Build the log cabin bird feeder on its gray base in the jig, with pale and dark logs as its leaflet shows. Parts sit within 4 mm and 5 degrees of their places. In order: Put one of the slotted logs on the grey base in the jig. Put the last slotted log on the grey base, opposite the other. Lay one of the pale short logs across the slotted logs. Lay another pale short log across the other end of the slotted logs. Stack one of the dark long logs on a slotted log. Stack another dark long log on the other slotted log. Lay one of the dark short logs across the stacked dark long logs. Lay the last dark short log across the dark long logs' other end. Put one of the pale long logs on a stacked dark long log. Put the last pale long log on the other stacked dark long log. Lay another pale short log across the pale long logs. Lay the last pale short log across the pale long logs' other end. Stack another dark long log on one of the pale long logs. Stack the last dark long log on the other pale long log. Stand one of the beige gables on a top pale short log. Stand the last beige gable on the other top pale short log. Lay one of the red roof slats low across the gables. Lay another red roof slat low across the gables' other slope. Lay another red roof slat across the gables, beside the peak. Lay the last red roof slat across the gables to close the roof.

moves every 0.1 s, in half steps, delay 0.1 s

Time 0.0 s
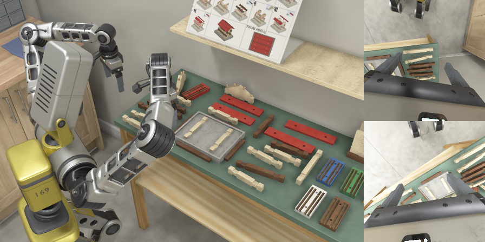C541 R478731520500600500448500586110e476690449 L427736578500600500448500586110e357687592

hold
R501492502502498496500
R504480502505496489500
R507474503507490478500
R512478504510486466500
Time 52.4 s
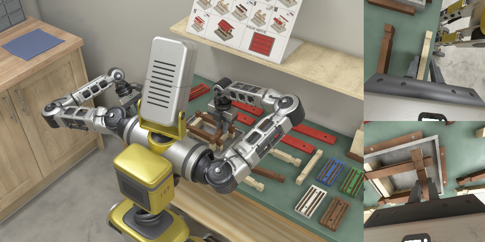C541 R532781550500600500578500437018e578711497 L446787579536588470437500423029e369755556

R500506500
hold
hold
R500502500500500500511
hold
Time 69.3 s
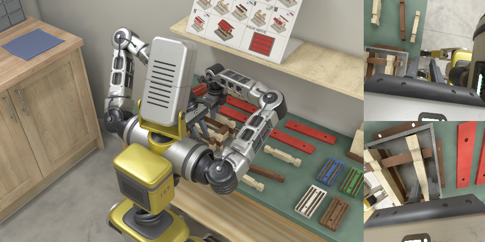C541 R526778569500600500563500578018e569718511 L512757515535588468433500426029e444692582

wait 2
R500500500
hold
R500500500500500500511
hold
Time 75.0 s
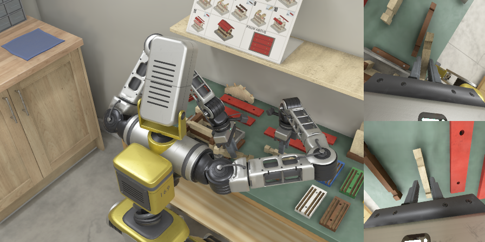C541 R589788528500600500561500580029e596729456 L540776516537592484472495404018e472686562

L449462577503446505500e421458485
L451470583504444502500e424466483
L449478587504444502500e432482501
L449488590506446501500e441500524
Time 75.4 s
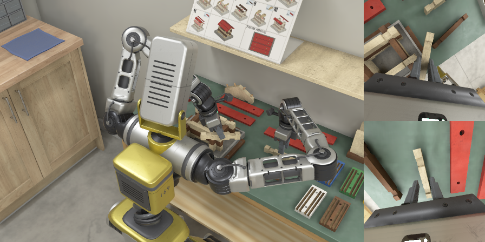C541 R589788528500600500561500580029e596729456 L529767533537593502514496401018e455677559

L449498595509448499500e448512537
L450502596509448496500e450520543
L449504595508448494500e450526547
L451508591508452494500e455534551
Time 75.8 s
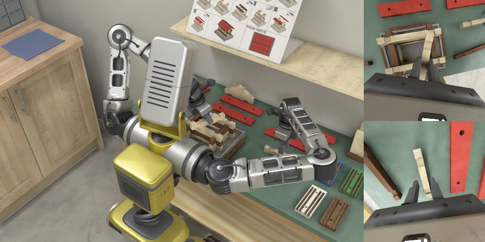C541 R589788528500600500561500580029e596729456 L518766553534592520551500414018e442679567

L456510580507458493500e461540552
L468514559507468493500e474540546
L481516538505480497500e490532534
L493512517503490498500e498518518
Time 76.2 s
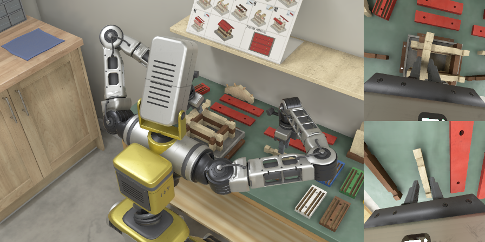C541 R589788528500600500561500580029e596729456 L508768570530589534575500434018e433687578

hold
hold
L500500500
R500502500
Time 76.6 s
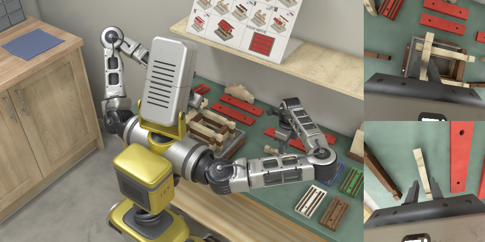C541 R589788528500600500561500580029e596729456 L507769572530588537578500437018e433689580

R500508500 L500504500
R501514502 L499510498
R501522502 L499514498
R501526502 L500516500503502500500
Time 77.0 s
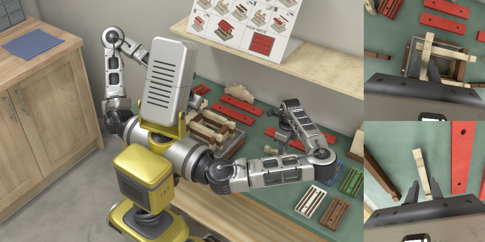C541 R589790528500600500561500580029e596730457 L507770572530588537578500438018e433689580

R500526500 L500516500
R499524498 L500514500500500500500
R500518500 L500512500
R500512500 L500510500
